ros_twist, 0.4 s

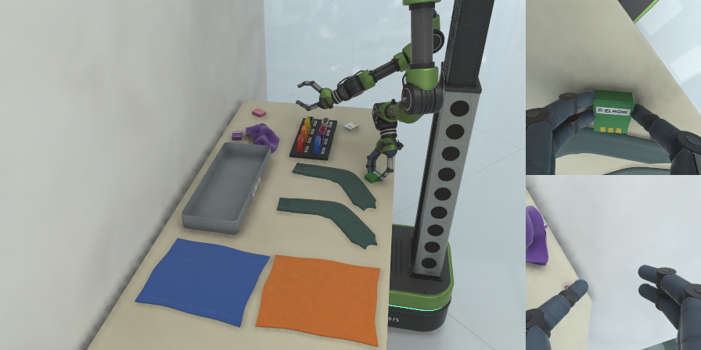R 494 -158 173, 99 -9 7, -10 -26 96, 55, tips 0 -37 146, 12 36 146, -12 36 146. L 138 182 20, 23 21 -95, -66 75 0, 37, tips 0 27 145, 12 -27 146, -12 -27 146. Base. Camera 151 1810 1080, 22 -80 -55, -97 -23 -4

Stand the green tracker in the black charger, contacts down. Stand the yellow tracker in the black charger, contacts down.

right_twist: {linear: {x: 0.034, y: -0.027, z: 0.012}, angular: {x: -0.64, y: 0.12, z: 0.03}}
right_gripper: {position: 0.055}
right_thumb: {thumb_x: 0.000, thumb_y: 0.000, thumb_z: 0.000}
right_index: {index_x: 0.000, index_y: 0.000, index_z: 0.000}
right_middle: {middle_x: 0.000, middle_y: 0.000, middle_z: 0.000}
left_twist: {linear: {x: 0.000, y: 0.000, z: 0.000}, angular: {x: 0.00, y: 0.00, z: 0.00}}
left_gripper: {position: 0.021}
left_thumb: {thumb_x: 0.000, thumb_y: 0.000, thumb_z: 0.000}
left_index: {index_x: 0.000, index_y: 0.000, index_z: 0.000}
left_middle: {middle_x: 0.000, middle_y: 0.000, middle_z: 0.000}
cmd_vel: {linear: {x: 0.000, y: 0.000}, angular: {z: 0.000}}
